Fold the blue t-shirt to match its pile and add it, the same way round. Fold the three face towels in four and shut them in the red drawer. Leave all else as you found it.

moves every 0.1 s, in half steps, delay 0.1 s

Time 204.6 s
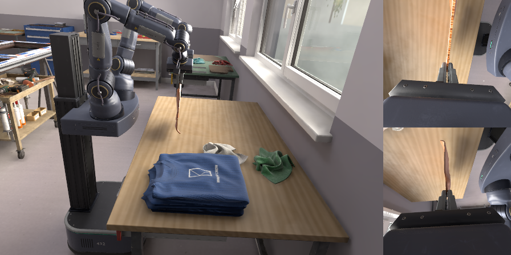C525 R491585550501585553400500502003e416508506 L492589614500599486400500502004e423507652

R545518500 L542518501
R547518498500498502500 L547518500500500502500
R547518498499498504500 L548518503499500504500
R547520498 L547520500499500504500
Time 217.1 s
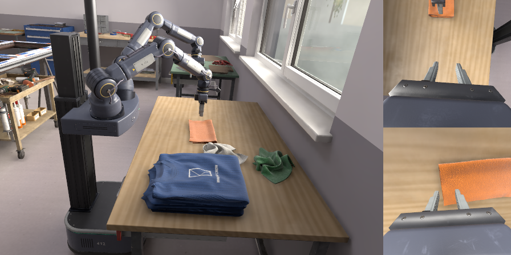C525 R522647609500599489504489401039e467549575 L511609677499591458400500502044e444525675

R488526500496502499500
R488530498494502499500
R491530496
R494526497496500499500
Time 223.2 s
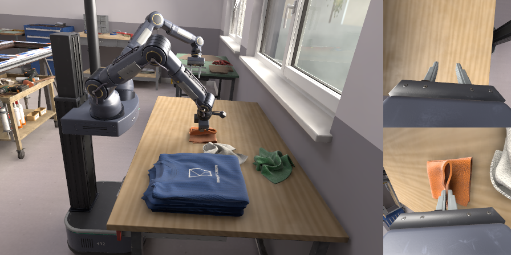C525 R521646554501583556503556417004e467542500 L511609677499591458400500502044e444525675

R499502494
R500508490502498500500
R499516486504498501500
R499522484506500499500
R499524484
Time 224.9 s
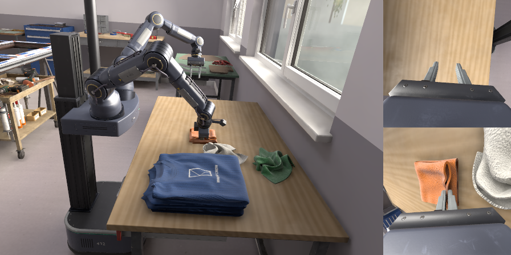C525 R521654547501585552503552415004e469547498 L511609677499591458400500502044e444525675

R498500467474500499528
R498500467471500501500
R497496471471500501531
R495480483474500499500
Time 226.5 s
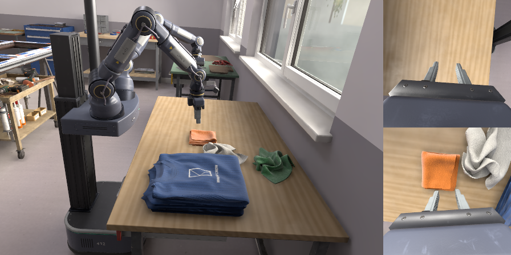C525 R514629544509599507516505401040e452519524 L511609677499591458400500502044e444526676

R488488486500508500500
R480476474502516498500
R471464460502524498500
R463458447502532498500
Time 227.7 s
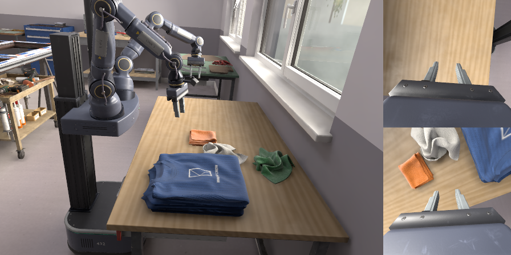C525 R491612518515599504456510411040e421507511 L511609677499591458400500502044e444526676

R442488451502536498500
R439492453502536498500
R439496455503534496500
R437500456505532495500
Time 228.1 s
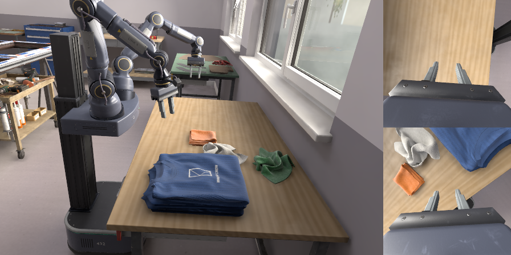C525 R478610507518598501434512426040e406507505 L511609677499591458400500502044e444526676

R433506455507530493500
R427512454508530489497
R421520453508530487500
R419526453508528487500
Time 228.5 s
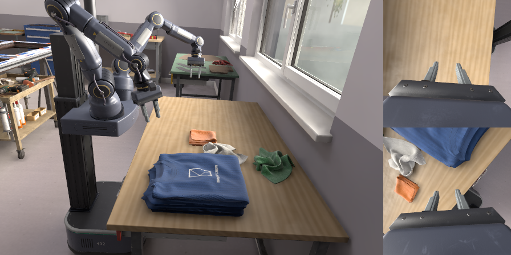C525 R463612498525597501420522444040e386511501 L511609677499591458400500502044e444526676

R419530453508528487500
R421534455508528489500
R422538458510528490500
R426540460510530488500
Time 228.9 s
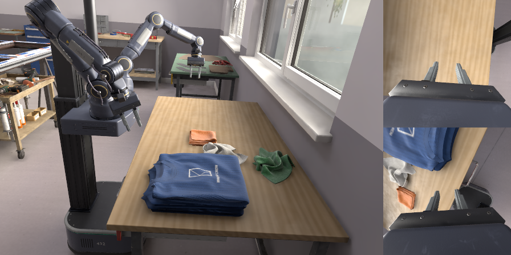C525 R446619488534594502413533464037e367517504 L511609677499591458400500502044e444526676

R435540464508530487500e447530515
R444542470508528489500e454528506
R453544477506520487500
R458548484505514485497
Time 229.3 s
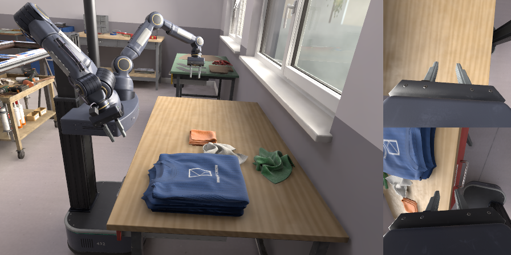C525 R433628481544590500411544486037e355524506 L511609677499591458400500502044e444526676

R461552491505510483497
R460560495505508483497
R464564498503506484500
R465568502503506482500
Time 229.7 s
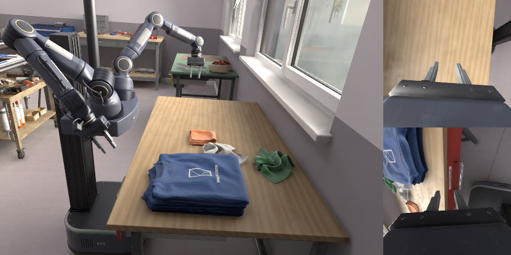C525 R424643480558582500418557494034e337543505 L511609677499591458400500502044e444526676

R471566503505506483500
R477564504505506485500
R485560503505506485500
R494554501504506487500
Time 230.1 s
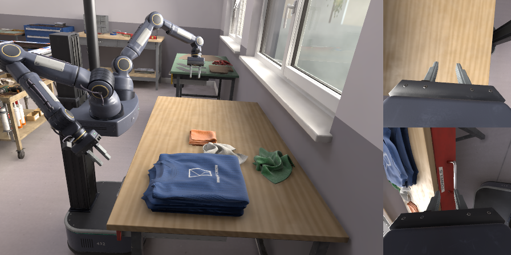C525 R419657481568573499427568499034e325566511 L511609677499591458400500502044e444526676

R500550500501504492500e489554494
R506544499e506528468
R514542499
R518536499
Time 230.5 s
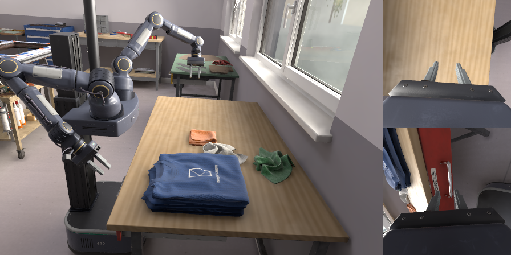C525 R420666481571570499430571501034e324574509 L511609677499591458400500502044e444526676

R518526499
R514518499
R508510499
hold
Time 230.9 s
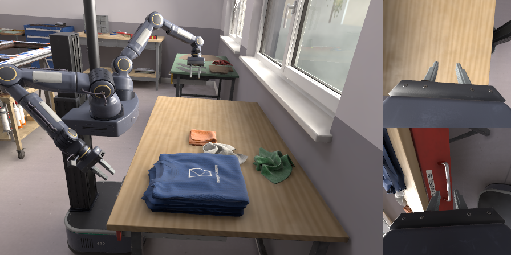C525 R424672480571571499429571501034e326578500 L511608677499591458400500502044e444526675

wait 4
R500500500
hold
hold
R502504500
R506510501500500500496
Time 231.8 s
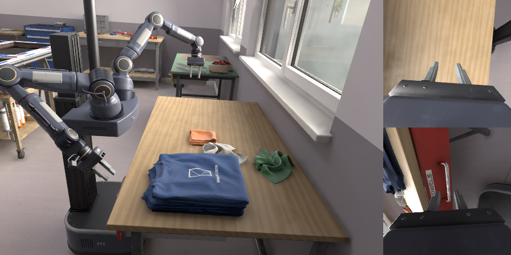C525 R424672481571571499429571501034e327578499 L511609677499591458400500502044e444526675

R509518504
R513522504500500500494
R513522504
R513522504
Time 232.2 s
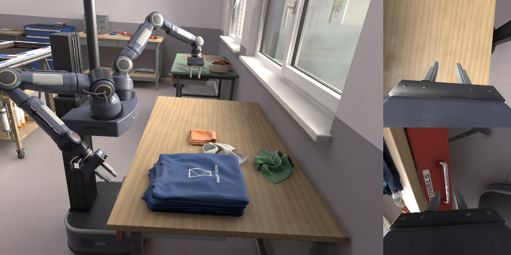C525 R426675481571571499429571501034e329581495 L511609677499591458400500502044e444526675

R516520503
R518520503
R518520501
R518520501
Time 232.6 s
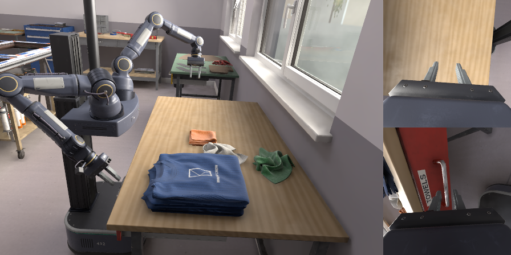C525 R430681482571571499429571501028e334585486 L511609677499591458400500502044e444526675

R518518499
R518518499
R514514499
R511510498
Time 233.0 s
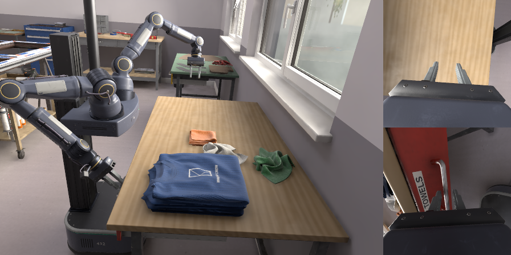C525 R434684482571571498429571501028e337587481 L511609677499591458400500502044e444526675

hold
R502500500
hold
R500500500
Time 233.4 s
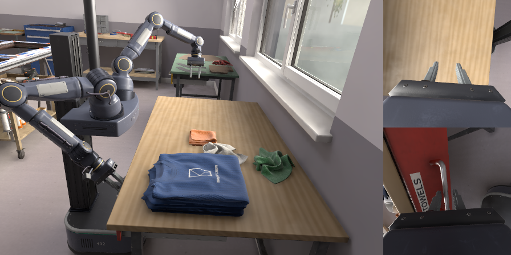C525 R436686482571571499429571501028e340588478 L511609677499591458400500502044e444526675

R498500500500500500490
hold
hold
hold
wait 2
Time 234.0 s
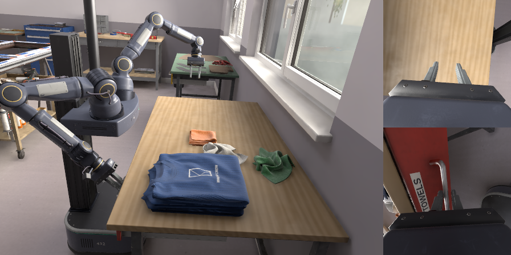C525 R436686482571571499429571501018e339588478 L511609677499591458400500502044e444526675

R500500500500500500491
hold
R496504499502500500494
R496504499502500500494
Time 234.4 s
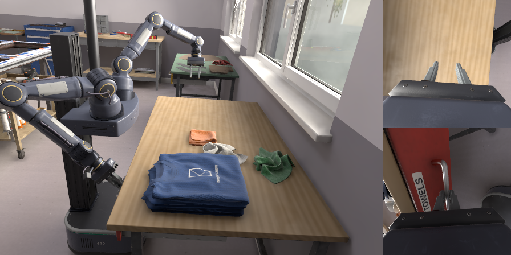C525 R436685482571570498430571500012e340588478 L511609677499591458400500502044e444526675

R496504499502500502494
hold
hold
hold
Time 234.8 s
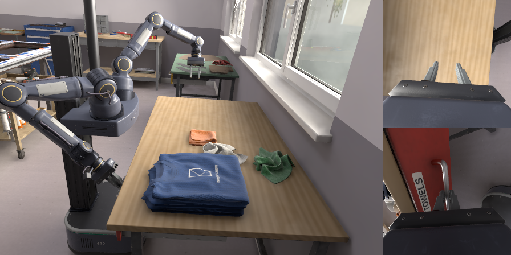C525 R436685482571570499430571500012e339589479 L511609677499591458400500502044e444526675

R490504500
R482504499
R474504499
R464504500
R457504500
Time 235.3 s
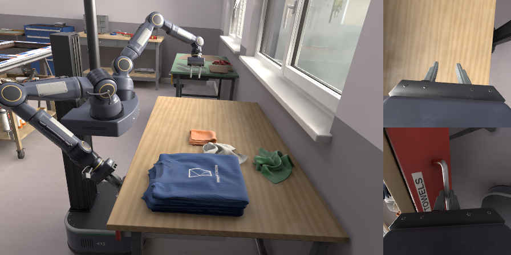C525 R435685482571570499430571500012e337589481 L511609677499591458400500502044e444526676

R457504500500502502500
R464504500
R467504500
R469504501e485496530
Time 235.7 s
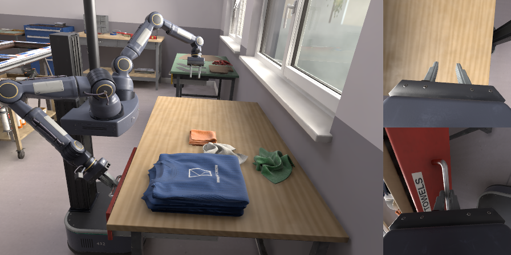C525 R427685482571570499430571500012e328591495 L511609677499591458400500502044e444526675

R469504501e488490522
R473504501e491492519
R480504500e494492511
R488504500
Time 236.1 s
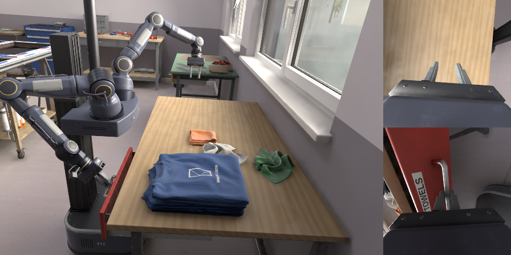C525 R422685482571570499430571500012e326590499 L511609677499591458400500502044e444526675

hold
hold
hold
R484504501
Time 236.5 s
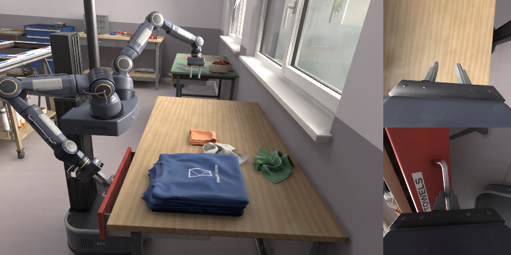C525 R421685482571570499430571500012e326589500 L511609677499591458400500502044e444525676

R471504501e493492517
R459504501e490486525
R453502502e488484530
R447502501e487484536
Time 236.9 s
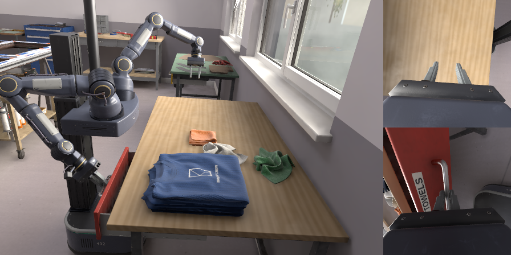C525 R416685482571570499430571500012e324587506 L511608677499591458400500502044e444526675

R445502500e490484535
R445502500e490482533
R447502501e493482527
R447502501
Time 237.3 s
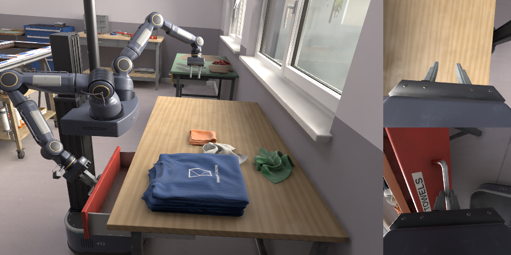C525 R406685482571570499430571500012e322585512 L511609677499591458400500502044e444526675

R447502501
R447502503
R447502503e495486526
R449500503e499488518
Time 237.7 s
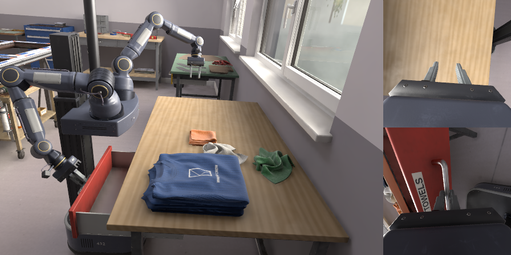C525 R394685482571570499430571500012e320583520 L511609677499591458400500502044e444526676

R449500503e499490516
R447500503e499492516
R449500503e500492514
R459500503
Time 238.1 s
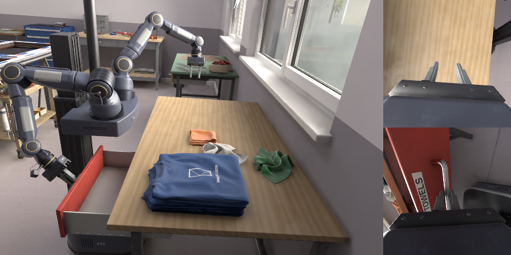C525 R383685482571570499430571500012e320581524 L511608677499591458400500502044e444526675

R469500503
R483500503
R491500503
hold
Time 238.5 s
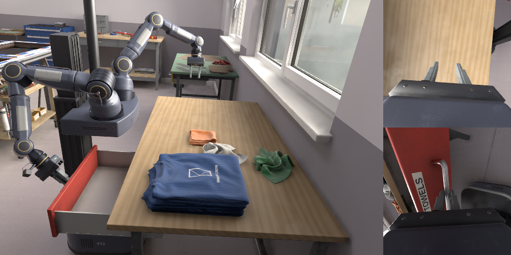C525 R378685482571570498430571500012e320580525 L511608677499591458400500502044e444526675

hold
R497500504502500500510
R497500504502500500503
R497500504502500500518
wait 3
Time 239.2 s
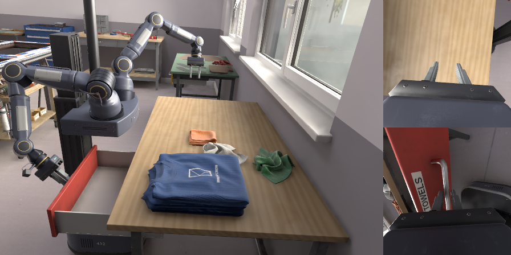C525 R378685483571570499430571501015e320580526 L511609677499591458400500502044e444526675

R500500498
hold
hold
hold
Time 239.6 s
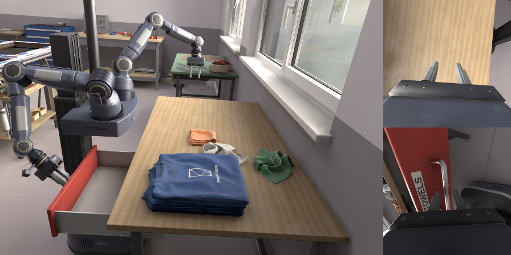C525 R378685483571571499429571501030e320580525 L511609677499591458400500502044e444526675

R490496500e500490498
R480488498e503484496
R472480497e501476504
R470472497500500502503
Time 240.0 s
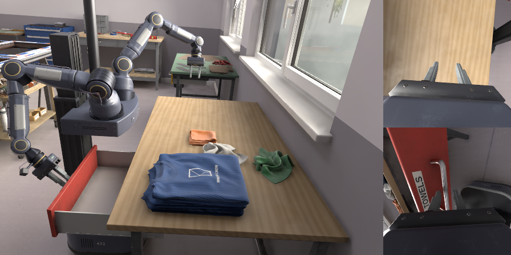C525 R375684482571571499429571501030e320578525 L511609677499591458400500502044e444526676

R472462497497498504500
R484458497497496506504
R491448494494490513500
R496438489490486521500
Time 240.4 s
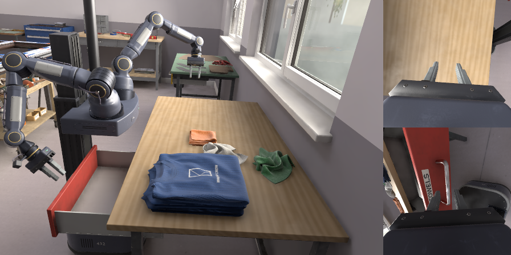C525 R370675482568573499427568498034e321570527 L511609677499591458400500502044e444525676

R499430486488484522500
R499424484488484522500
R501428484488484522500
R501432482488482522503
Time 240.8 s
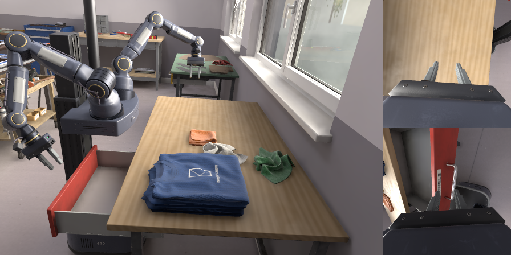C525 R370660479554584500417553483034e327551526 L511609677499591458400500502044e444525676

R507440485489478518500
R513448486491472517504
R522452490491470515500
R532454491491470515504
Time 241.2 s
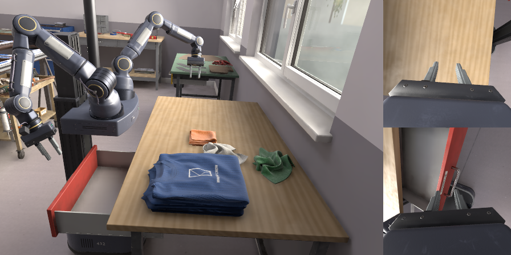C525 R372647476541591502415539464038e338535524 L511609677499591458400500502044e444525676

R542456493491468515500
R550458495489468514500
R556460496489468514500
R558460496491468515500
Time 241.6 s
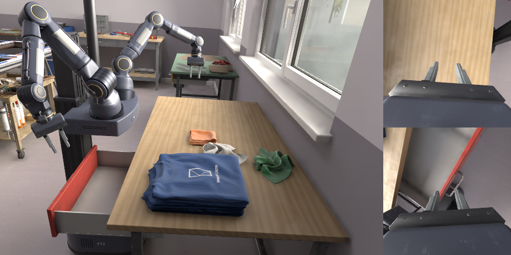C525 R383636474528596503424524439039e352521521 L511609677499591458400500502044e444525676

R559462498491470515503
R559466498491470515500
R559466500491468515500
R555470502491468515500
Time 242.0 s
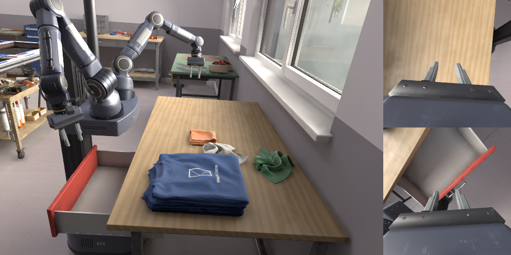C525 R395629474516599503437512424042e363514520 L511609677499591458400500502044e444525676

R549472501494468513500
R546472502496468513500
R544472502498468514503
R542474503500466512500
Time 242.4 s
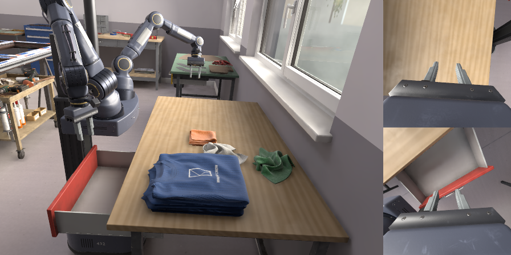C525 R406623474504600501456502410042e372509520 L511609677499591458400500502044e444525676

R544476504502466513500
R544478504501466514500
R542480503502468513500
R542480505502468513500
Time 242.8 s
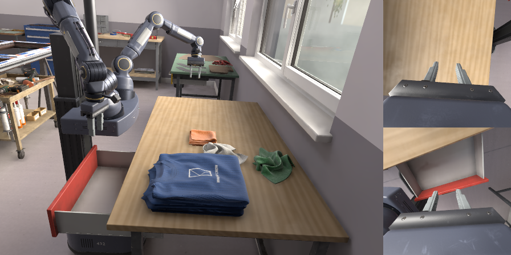C525 R416618475493600501480500402045e376508516 L511609677499591458400500502044e444525676

R532486506502474511500
R524490504501480508500
R512494502
hold
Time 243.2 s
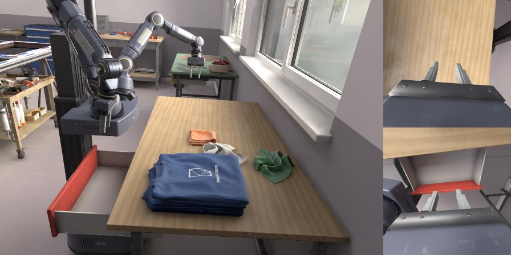C525 R423615476485599500498500400045e381508512 L511609677499591458400500502044e444525676

hold
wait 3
R496500499
hold
hold
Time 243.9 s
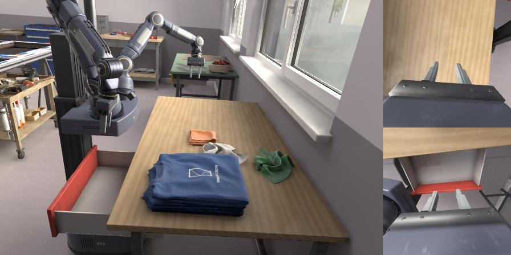C525 R423615476486599500498500400045e381508512 L511609677499591458400500502044e444525676

hold
R515496509502492500500
R533492518502486498500
R554488530502478498500
